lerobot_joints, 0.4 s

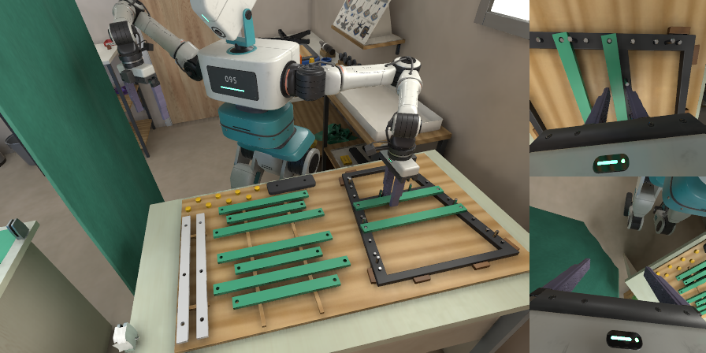R joints -12 130 39 124 -46 85 -130, 310 -250 266, 0 0 -100, 0 100 0, 128. L joints 94 136 -99 124 -97 87 -59, 129 554 42, -1 1 -100, -73 -68 0, 37. Torso joints 263. Base. Camera 872 643 724, -61 -47 -64, -54 84 -10
{"right_j1.pos": -11.6, "right_j2.pos": 129.8, "right_j3.pos": 38.9, "right_j4.pos": 124.2, "right_j5.pos": -45.6, "right_j6.pos": 84.7, "right_j7.pos": -129.9, "right_grip.pos": 100, "left_j1.pos": 94.0, "left_j2.pos": 135.6, "left_j3.pos": -98.9, "left_j4.pos": 123.9, "left_j5.pos": -96.6, "left_j6.pos": 87.1, "left_j7.pos": -58.6, "left_grip.pos": 29, "t1.pos": 263.3, "forward.pos": 0.0, "left.pos": 0.0, "turn_left.pos": 0.0}

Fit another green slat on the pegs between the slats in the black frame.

{"right_j1.pos": -11.6, "right_j2.pos": 129.7, "right_j3.pos": 38.9, "right_j4.pos": 124.2, "right_j5.pos": -45.6, "right_j6.pos": 84.7, "right_j7.pos": -129.9, "right_grip.pos": 100, "left_j1.pos": 93.4, "left_j2.pos": 136.0, "left_j3.pos": -94.6, "left_j4.pos": 123.6, "left_j5.pos": -93.1, "left_j6.pos": 89.6, "left_j7.pos": -59.5, "left_grip.pos": 33, "t1.pos": 263.3, "forward.pos": 0.0, "left.pos": 0.0, "turn_left.pos": 0.0}
